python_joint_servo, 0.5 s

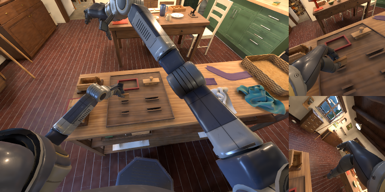R joints -25 91 -36 31 60 -50 -34, 633 281 453, 40 38 -84, 23 84 49, 96, tips 15 -12 123, 21 106 124, 4 106 125, -13 107 122, -28 104 102. L joints 68 42 -87 102 31 -60 51, 523 197 96, 8 -36 -93, -97 -24 1, 4, tips 17 -41 123, 21 -61 124, 4 -59 122, -10 -40 66, -21 -39 59. Torso joints 580. Base. Camera 108 10 672, 59 6 -80, 11 -99 0
right.servo_j([-0.436, 1.594, -0.623, 0.545, 1.043, -0.880, -0.602])
right.gripper.move(0.096)
right.move_thumb(0.015, -0.012, 0.123)
right.move_index(0.021, 0.106, 0.124)
right.move_middle(0.004, 0.106, 0.125)
right.move_ring(-0.013, 0.107, 0.122)
right.move_little(-0.028, 0.104, 0.102)
left.servo_j([1.195, 0.739, -1.527, 1.772, 0.549, -1.042, 0.894])
left.gripper.move(0.004)
left.move_thumb(0.017, -0.041, 0.123)
left.move_index(0.021, -0.061, 0.124)
left.move_middle(0.004, -0.059, 0.122)
left.move_ring(-0.010, -0.040, 0.066)
left.move_little(-0.021, -0.039, 0.059)
torso.move(0.580)
base.move(0.000, 0.000, 0.000)

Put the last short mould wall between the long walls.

right.servo_j([-0.437, 1.597, -0.623, 0.543, 1.043, -0.881, -0.602])
left.servo_j([1.173, 0.755, -1.471, 1.780, 0.520, -1.103, 0.978])
left.gripper.move(0.000)
left.move_thumb(0.019, -0.058, 0.115)
left.move_index(0.021, -0.052, 0.121)
left.move_middle(0.004, -0.053, 0.119)
left.move_little(-0.021, -0.039, 0.060)
torso.move(0.579)
